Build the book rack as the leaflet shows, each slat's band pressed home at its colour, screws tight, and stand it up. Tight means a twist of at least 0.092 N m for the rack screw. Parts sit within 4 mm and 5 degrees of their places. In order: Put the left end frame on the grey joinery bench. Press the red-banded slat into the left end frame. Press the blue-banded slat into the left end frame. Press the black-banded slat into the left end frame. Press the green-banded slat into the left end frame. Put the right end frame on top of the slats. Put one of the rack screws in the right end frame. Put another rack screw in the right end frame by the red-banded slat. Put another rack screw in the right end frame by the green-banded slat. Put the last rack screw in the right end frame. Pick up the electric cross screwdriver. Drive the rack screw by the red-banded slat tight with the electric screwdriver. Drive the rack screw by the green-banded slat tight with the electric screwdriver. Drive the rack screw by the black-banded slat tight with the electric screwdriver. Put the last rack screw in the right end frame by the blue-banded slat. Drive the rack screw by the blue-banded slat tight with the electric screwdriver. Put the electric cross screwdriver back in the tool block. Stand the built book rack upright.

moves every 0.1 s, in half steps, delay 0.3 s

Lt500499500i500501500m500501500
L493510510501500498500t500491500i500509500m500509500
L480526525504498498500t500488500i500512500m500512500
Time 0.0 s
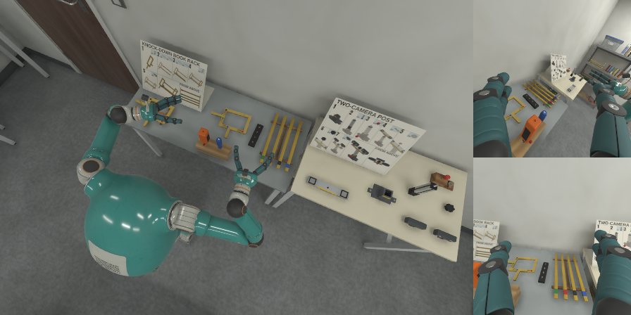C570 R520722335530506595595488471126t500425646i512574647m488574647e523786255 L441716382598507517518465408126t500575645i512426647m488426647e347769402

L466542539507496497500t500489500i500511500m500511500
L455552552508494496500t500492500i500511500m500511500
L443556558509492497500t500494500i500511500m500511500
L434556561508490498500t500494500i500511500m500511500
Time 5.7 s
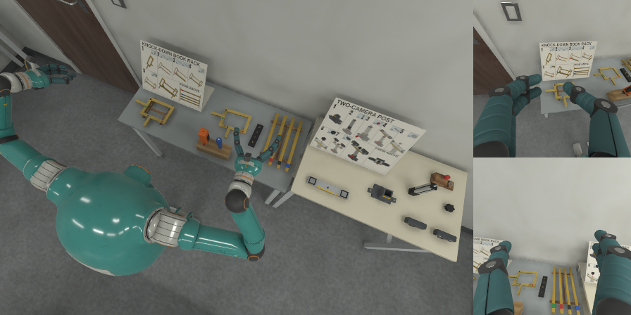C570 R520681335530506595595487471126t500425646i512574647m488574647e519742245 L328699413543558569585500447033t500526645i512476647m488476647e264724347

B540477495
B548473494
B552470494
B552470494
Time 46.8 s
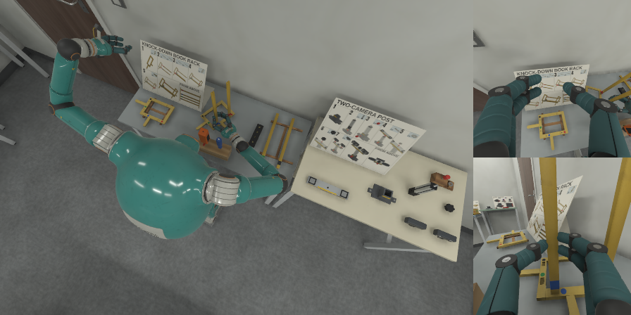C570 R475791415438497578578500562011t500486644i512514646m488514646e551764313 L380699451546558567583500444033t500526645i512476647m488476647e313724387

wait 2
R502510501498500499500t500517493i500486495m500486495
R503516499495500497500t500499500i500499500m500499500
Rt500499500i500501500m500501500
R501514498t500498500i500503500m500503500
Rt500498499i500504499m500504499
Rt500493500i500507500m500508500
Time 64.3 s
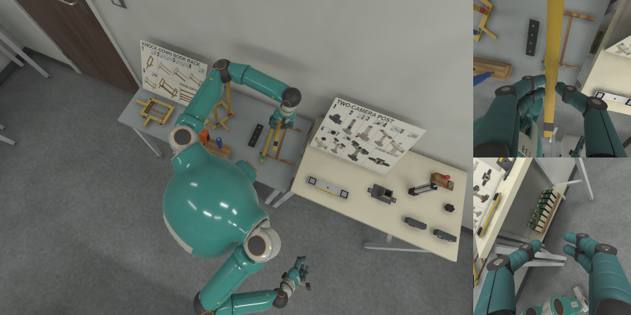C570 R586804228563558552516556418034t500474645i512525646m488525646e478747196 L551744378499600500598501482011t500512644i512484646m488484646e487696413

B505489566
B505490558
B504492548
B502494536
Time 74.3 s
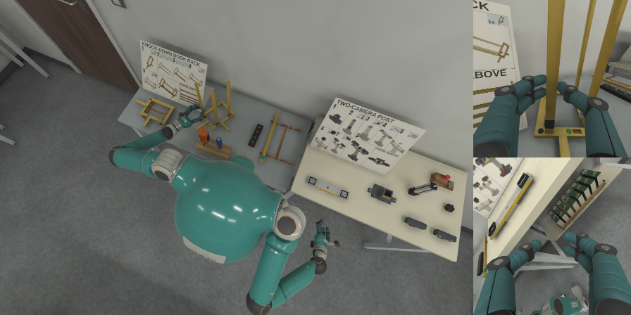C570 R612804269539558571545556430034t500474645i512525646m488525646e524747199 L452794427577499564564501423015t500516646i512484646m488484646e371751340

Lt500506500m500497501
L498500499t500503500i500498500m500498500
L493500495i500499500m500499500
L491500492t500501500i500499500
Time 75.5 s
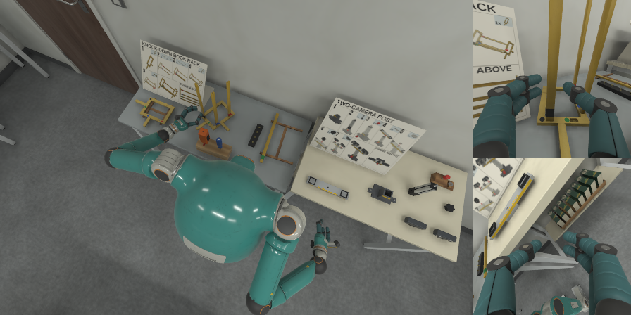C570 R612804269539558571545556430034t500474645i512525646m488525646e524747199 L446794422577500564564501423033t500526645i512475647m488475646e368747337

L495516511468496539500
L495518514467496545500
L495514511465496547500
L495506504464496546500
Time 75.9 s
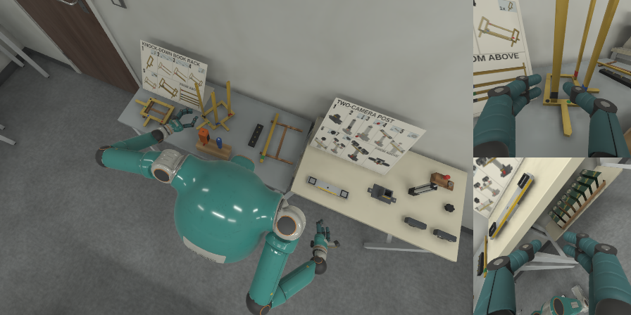C570 R612804269539558571545556430034t500474645i512525646m488525646e524747199 L440797420574520565566501425033t500526645i512475647m488475646e364737336

L495496494464500546500
L494486484462502544500e519394574
L494472474462504544500e532376578
L498460464462506544500e541384567
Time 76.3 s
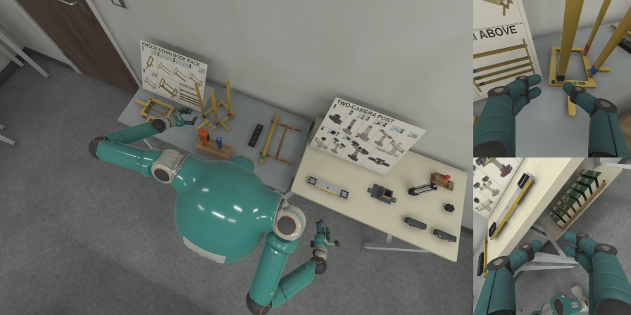C570 R612804269539558571545556430034t500474645i512525646m488525646e524747199 L438800422558559556567504426033t500526645i512475647m488475646e363726342

L503440449459508542500e544394549
L508426440458510539500e531430529
L514420441462512534500
L515424447467512531500
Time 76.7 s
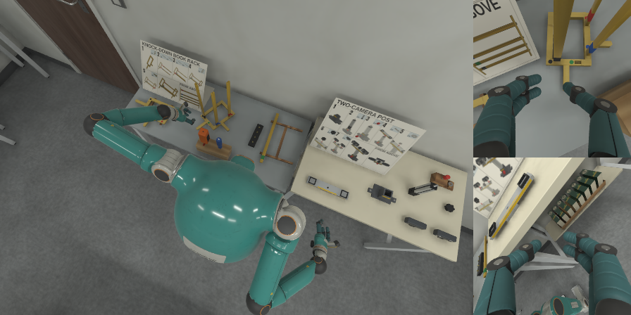C570 R612804269539558571545556430034t500474645i512525646m488525646e524747199 L437795417534588534564505423033t500526645i512475647m488475646e369702357

L516428453471510528500
L517430461472506527500
L520430468475504526500
L520432470476502527500
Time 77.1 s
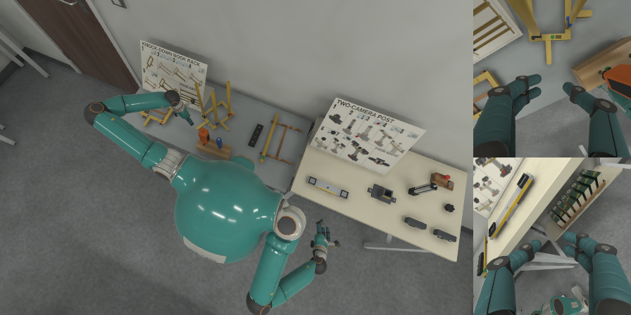C570 R612804269539558571545556430034t500474645i512525646m488525646e524747199 L439778403510599506558499418033t500526645i512475647m488475646e373696362

L523442477480500525500
L525450485482500522500
L523454487485500521500e555502555
L523454487486498520500e550458544
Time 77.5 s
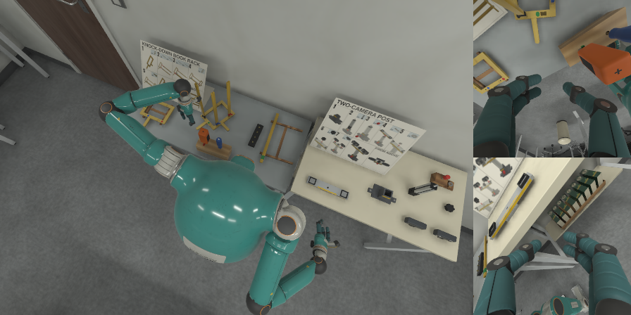C570 R612804269539558571545556430034t500474645i512525646m488525646e524747199 L442763395490599487556495417033t500526645i512475647m488475646e379709373

L532456485486496520500e550436540
L543460486489490519500e564440541
L555462487489488519500e571448542
L560464488489486519500e578452539
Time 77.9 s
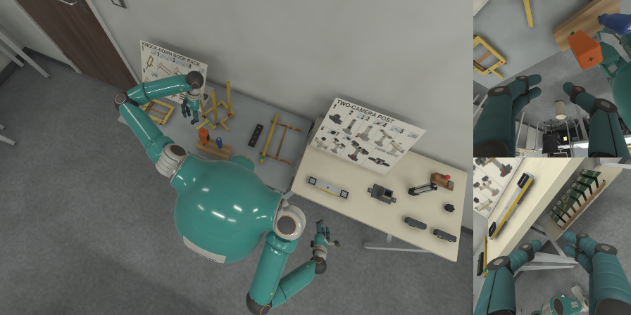C570 R612804269539558571545555430034t500474645i512525646m488525646e524747199 L447752391474594476558495418033t500526645i512475647m488475646e391708385

L580476487494480515500e585454534
L611498484499474509500e601456533
L628522484503470502500e603472530
L628544486508468496500e594502526
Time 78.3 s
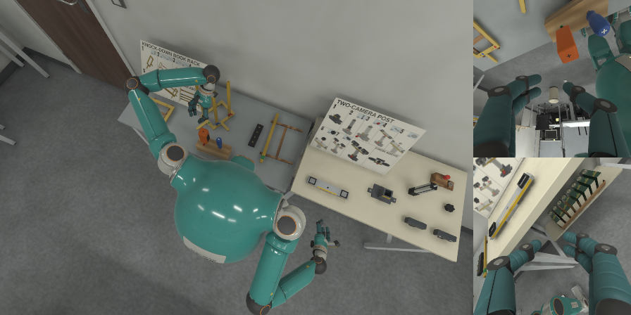C570 R612804269539558571545556430034t500474645i512525646m488525646e524747199 L458743388463586466565497424033t500526645i512475647m488475646e406696394

L622558492512470489500e583520521
L615566494516476487500
L613578495519480486500
L612584497522482486500
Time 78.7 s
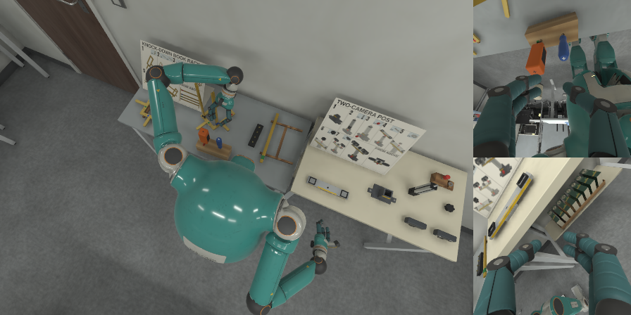C570 R612804269539558571545556430034t500474645i512525646m488525646e524747199 L484747385468586459580501440033t500526645i512475647m488475646e428691401

L607586500523484484500
L604590501525486485500
L604594501527488485500
L603596503527492485500
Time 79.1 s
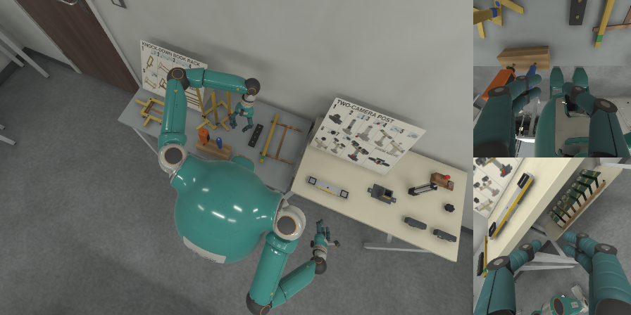C570 R612804269539558571545556430034t500474645i512525646m488525646e524747199 L509763384481593468589502454033t500526645i512475647m488475646e447698404

L593590503527492485500
L579580501526492487500
L560572500520496489500
L540566501510498492500
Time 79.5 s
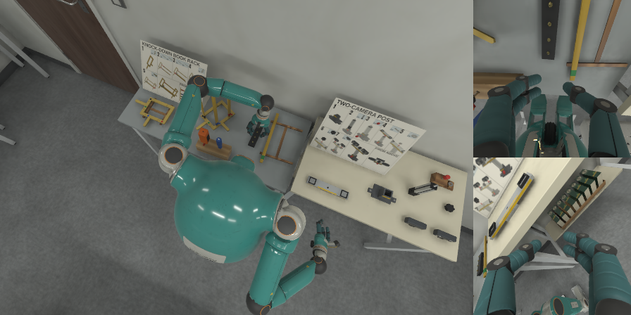C570 R612804269539558571545556430034t500474645i512525646m488525646e524747199 L532784385492599485593502463033t500526645i512475647m488475646e465707401

L523558501
L509552501502500497500
L503536499
L501514498
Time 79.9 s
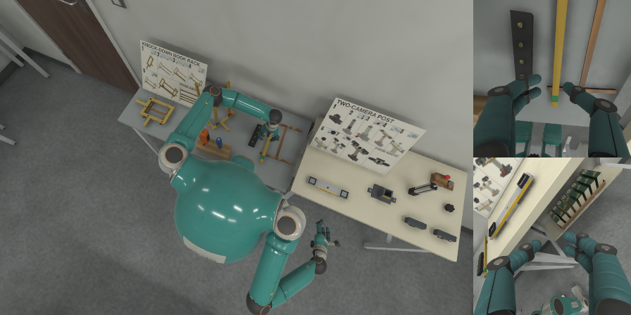C570 R612804269539558571545556430034t500474645i512525646m488525646e524747199 L546800386499600499594501467033t500526645i512475647m488475646e477716397

hold
hold
L503518499
L504534498t500495499i500504499m500504499
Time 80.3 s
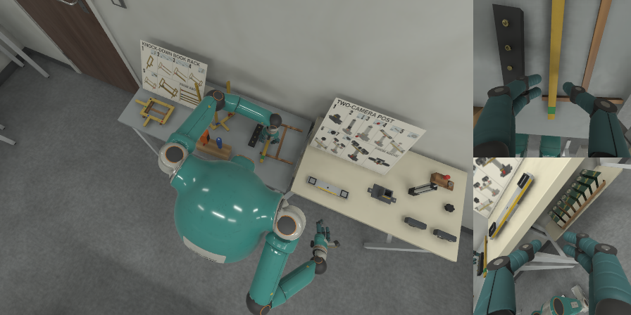C570 R612804269539558571545556430034t500474645i512525646m488525646e524747199 L548807386500600500594500467033t500526645i512475647m488475646e479721395

L504536498t500498500i500502500m500503500
L503528499t500494498i500505499m500505499
L501526498t500501501i500500501m500500501
L500524500t500501501
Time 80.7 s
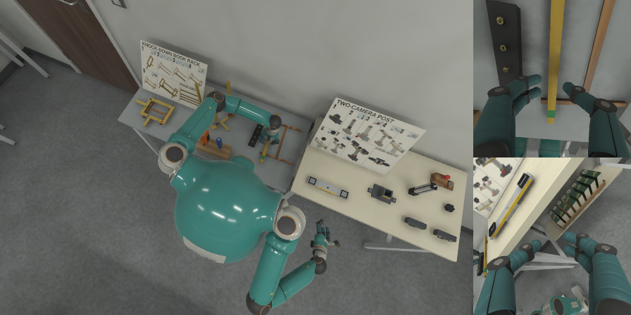C570 R612804269539558571545556430034t500474645i512525646m488525646e524747199 L548811386500600500594500467032t500525645i512476646m488476646e480723394

L500514500
hold
L500500500
hold
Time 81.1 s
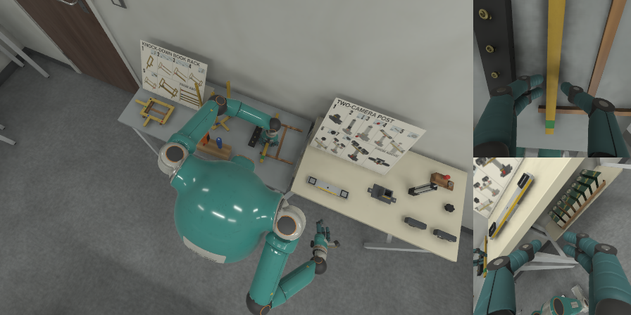C570 R612804269539558571545556430034t500474645i512525646m488525646e524747199 L548817386500600500594500467028t500523645i512478647m488478647e481727393

Lt500495500i500505500m500505500
Li500506500m500506500
Lt500495500i500506500m500506500
Lt500495500i500506500m500506500
Lt500495500i500506500m500506500
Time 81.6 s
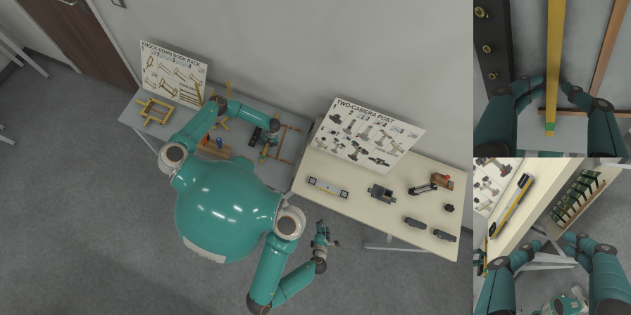C570 R612804269539558571545556430034t500474645i512525646m488525646e524747199 L548818386500600500594500467025t500521646i512479647m488479647e481728393

Lt500497500i500506500m500506500
Lt500493497i500506497m500506497
Lt500480490i500515493m500515493
Lt500469482i500524488m500523488
Lt500467480i500526487m500525487
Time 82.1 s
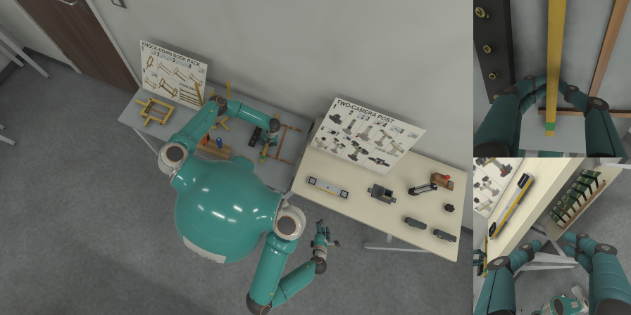C570 R612804269539558571545556430034t500474645i512525646m488525646e524747199 L548818386500600500594500467015t500517646i512485648m488485648e481727393

Lm500526487
Li500527486
hold
hold
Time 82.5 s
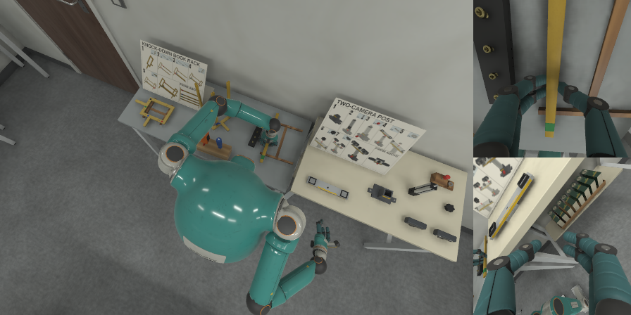C570 R612804269539558571545556430034t500474645i512525646m488525646e524747199 L548818386500600500594500467011t500515645i512486647m488486647e481728393

L500474500
L500448500
L500432500
L498422496
L497408493
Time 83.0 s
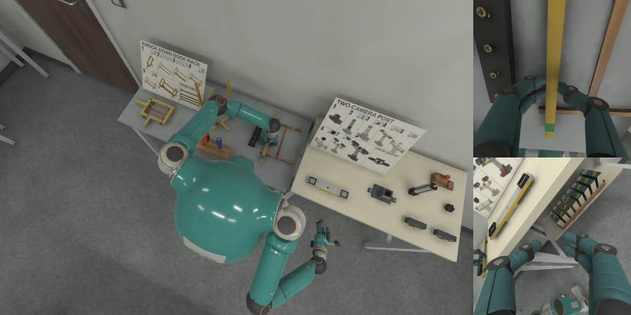C570 R612804269539558571545556430034t500474645i512525646m488525646e524747199 L548816385500600500594500467011t500514644i512486647m488486647e481726393

L497400493
L496398492
L496394492
L496394492
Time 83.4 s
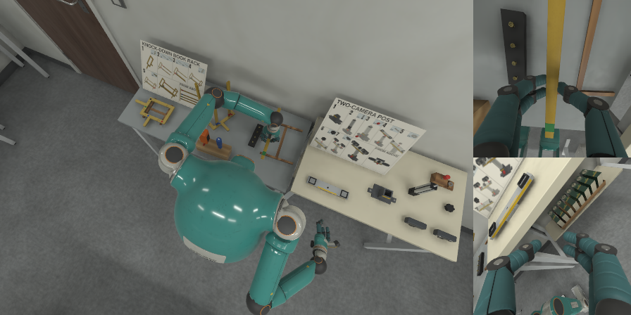C570 R612804269539558571545556430034t500474645i512525646m488525646e524747199 L548798385500600500594500467011t500514644i512486647m488486647e478715396

L496394492
L497394491
L497394491
L496394492
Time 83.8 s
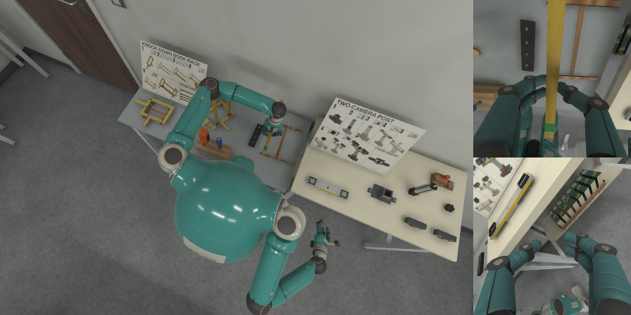C570 R612804269539558571545556430034t500474645i512525646m488525646e524747199 L547775383501600500594499467011t500514644i512486647m488486647e475702398

L497394491
L497394491
L495394489502500501500
L495394487t500469482m500527486
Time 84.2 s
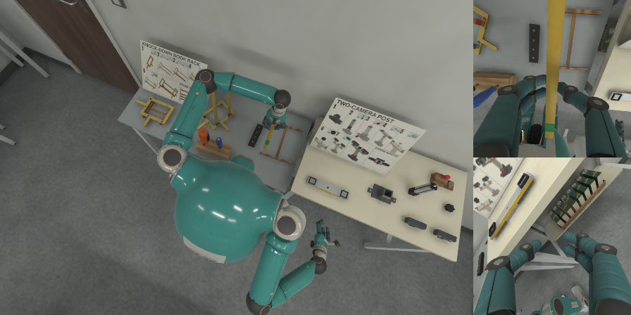C570 R612804269539558571545556430034t500474645i512525646m488525646e524747199 L546751381501600500594499467011t500514644i512486647m488486647e473689397

L494398484e500442476
L490406479
L488418475
L488440475
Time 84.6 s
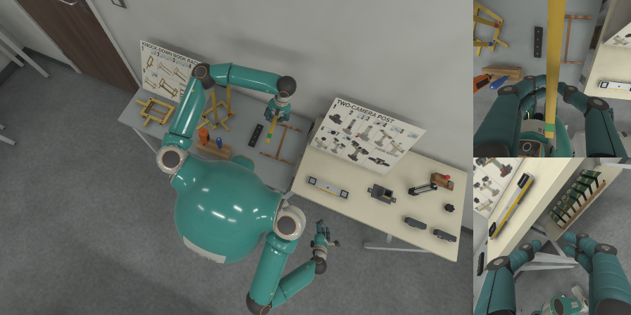C570 R612804269539558571545556430034t500474645i512525646m488525646e524747199 L545727378500600500594500467011t500514644i512486647m488486647e473677393

L490460479
L495480487
hold
L500500500
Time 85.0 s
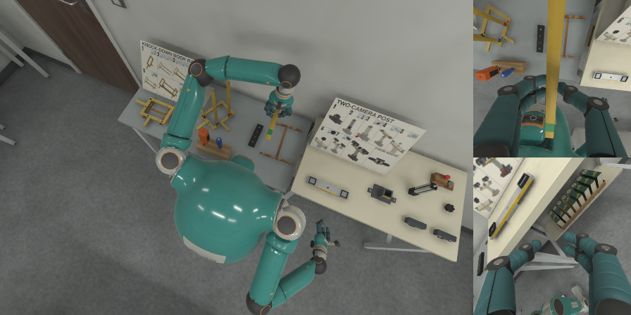C570 R612804269539558571545556430034t500474645i512525646m488525646e524747199 L543709373501600500594500467011t500514644i512486647m488486647e472667388

hold
hold
B500502500
B499505500
B498509500
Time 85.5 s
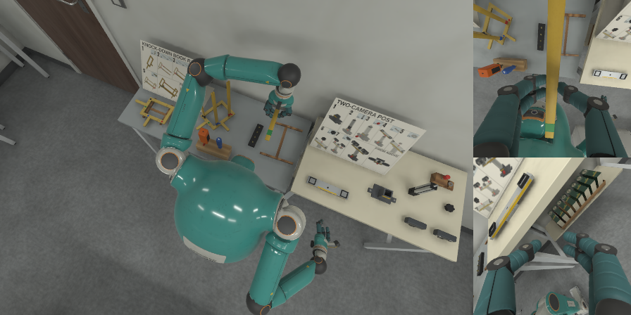C570 R612804269539558571545556430034t500474645i512525646m488525646e524747199 L542706372500600500594500467011t500514644i512486647m488486647e472666388

B497513500
B496516500
B496519500
B495522500
